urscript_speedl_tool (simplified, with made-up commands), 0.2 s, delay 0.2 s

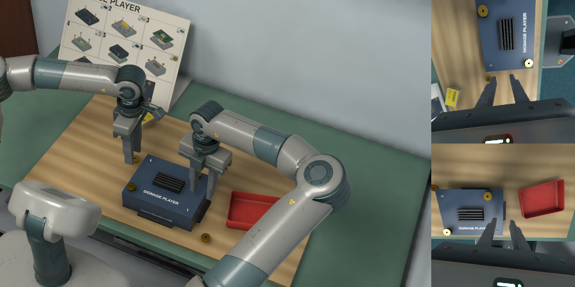R 51 1292 1070, 0 100 0, 86 0 -51, 38. L -141 1293 1188, 0 100 0, -32 0 -95, 38. Base. Camera 2214, 5 72 69, 100 -7 0

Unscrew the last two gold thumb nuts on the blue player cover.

right: speedl(in_tool([0.023, -0.101, 0.010, 0.00, 0.01, 1.85]), a=5)
right: rq_move(180)
left: speedl(in_tool([0.087, 0.057, 0.012, 0.03, -0.02, 2.00]), a=5)
left: rq_move(179)
set_base([0.000, 0.000, 0.00])
